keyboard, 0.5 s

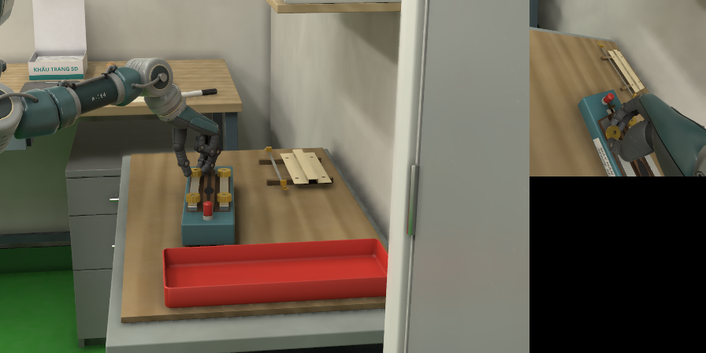R -133 540 1633, 1 100 -1, 81 0 59, 17, tips 14 29 125, 24 62 125, 7 61 125, -10 43 56, -22 42 51. Base. Camera 623, 0 32 95, 100 0 0

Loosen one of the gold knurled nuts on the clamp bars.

> a1 f1 w1 q51 x15
